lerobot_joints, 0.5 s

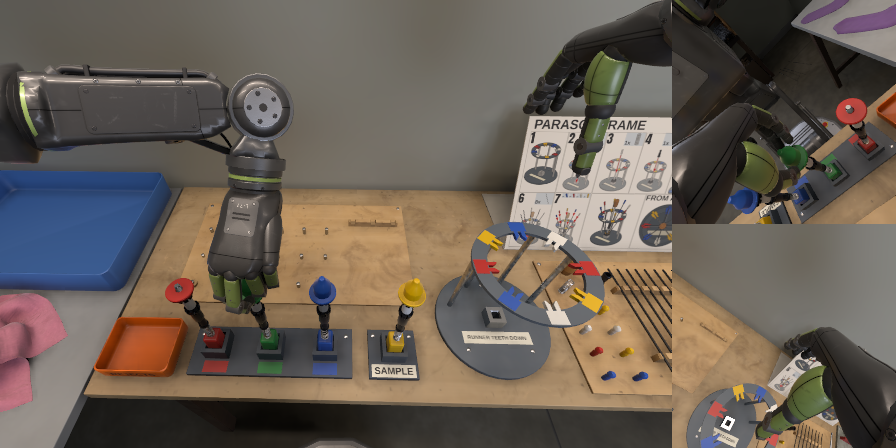R joints 108 63 -69 119 -95 98 -125, 423 -254 412, 0 0 -100, 100 0 0, 96, tips 15 -12 123, 21 106 124, 4 106 125, -13 107 122, -28 104 102. L joints 104 29 -103 104 133 -99 -118, 327 115 241, 0 0 -100, 98 -19 0, 30, tips 15 -25 124, 24 -70 125, 6 -69 125, -10 -41 66, -21 -39 59. Torso joints 419. Base. Head 0 49. Camera 101 -3 619, 66 0 -75, 0 -100 0
{"right_j1.pos": 108.3, "right_j2.pos": 62.8, "right_j3.pos": -69.3, "right_j4.pos": 119.5, "right_j5.pos": -95.4, "right_j6.pos": 97.5, "right_j7.pos": -125.2, "right_grip.pos": 100, "right_thumb_x.pos": 14.9, "right_thumb_y.pos": -12.0, "right_thumb_z.pos": 123.1, "right_index_x.pos": 21.1, "right_index_y.pos": 105.7, "right_index_z.pos": 124.2, "right_middle_x.pos": 3.9, "right_middle_y.pos": 106.3, "right_middle_z.pos": 125.3, "right_ring_x.pos": -12.6, "right_ring_y.pos": 106.7, "right_ring_z.pos": 121.6, "right_little_x.pos": -28.2, "right_little_y.pos": 104.4, "right_little_z.pos": 102.2, "left_j1.pos": 104.3, "left_j2.pos": 28.7, "left_j3.pos": -103.0, "left_j4.pos": 103.9, "left_j5.pos": 133.1, "left_j6.pos": -98.9, "left_j7.pos": -117.7, "left_grip.pos": 31, "left_thumb_x.pos": 15.0, "left_thumb_y.pos": -24.7, "left_thumb_z.pos": 124.2, "left_index_x.pos": 24.0, "left_index_y.pos": -69.5, "left_index_z.pos": 125.4, "left_middle_x.pos": 6.5, "left_middle_y.pos": -69.1, "left_middle_z.pos": 124.9, "left_ring_x.pos": -9.7, "left_ring_y.pos": -40.5, "left_ring_z.pos": 66.0, "left_little_x.pos": -21.3, "left_little_y.pos": -39.3, "left_little_z.pos": 59.3, "t1.pos": 418.7, "forward.pos": 0.0, "left.pos": 0.0, "turn_left.pos": 0.0, "pan.pos": -0.1, "tilt.pos": 48.7}

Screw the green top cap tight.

{"right_j1.pos": 108.2, "right_j2.pos": 63.0, "right_j3.pos": -69.4, "right_j4.pos": 119.6, "right_j5.pos": -95.5, "right_j6.pos": 97.4, "right_j7.pos": -125.2, "right_grip.pos": 100, "right_thumb_x.pos": 14.9, "right_thumb_y.pos": -12.0, "right_thumb_z.pos": 123.1, "right_index_x.pos": 21.1, "right_index_y.pos": 105.6, "right_index_z.pos": 124.3, "right_middle_x.pos": 3.9, "right_middle_y.pos": 106.3, "right_middle_z.pos": 125.3, "right_ring_x.pos": -12.6, "right_ring_y.pos": 106.7, "right_ring_z.pos": 121.6, "right_little_x.pos": -28.2, "right_little_y.pos": 104.3, "right_little_z.pos": 102.2, "left_j1.pos": 109.5, "left_j2.pos": 49.3, "left_j3.pos": -109.1, "left_j4.pos": 116.0, "left_j5.pos": 134.6, "left_j6.pos": -64.5, "left_j7.pos": -70.3, "left_grip.pos": 31, "left_thumb_x.pos": 14.8, "left_thumb_y.pos": -24.5, "left_thumb_z.pos": 124.2, "left_index_x.pos": 24.0, "left_index_y.pos": -69.6, "left_index_z.pos": 125.4, "left_middle_x.pos": 6.4, "left_middle_y.pos": -68.9, "left_middle_z.pos": 124.9, "left_ring_x.pos": -9.9, "left_ring_y.pos": -40.7, "left_ring_z.pos": 65.9, "left_little_x.pos": -21.0, "left_little_y.pos": -39.3, "left_little_z.pos": 59.3, "t1.pos": 419.3, "forward.pos": 0.0, "left.pos": 0.1, "turn_left.pos": 0.0, "pan.pos": -0.1, "tilt.pos": 48.7}
